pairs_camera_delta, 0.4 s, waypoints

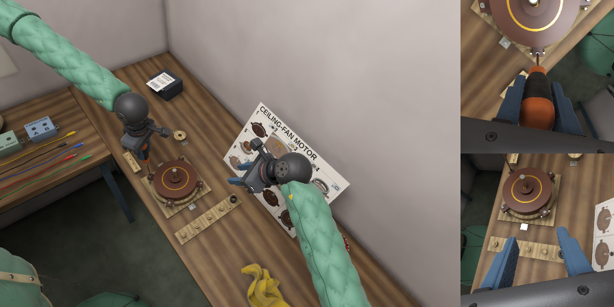R 19 61 811, -63 10 77, 53 -68 51, 46. L -286 -4 908, -11 56 82, -38 74 -55, 29. Base. Camera 1801, 10 -56 -82

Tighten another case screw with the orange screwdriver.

R: position x=+0 y=+0 z=+0 rotation rx=-0.1 ry=+0.0 rz=+0.1 | L: position x=+0 y=+2 z=+1 rotation rx=-5.4 ry=+28.9 rz=+42.3 grip=-10 | base forward=+0 left=+0 turn_left=+0.0
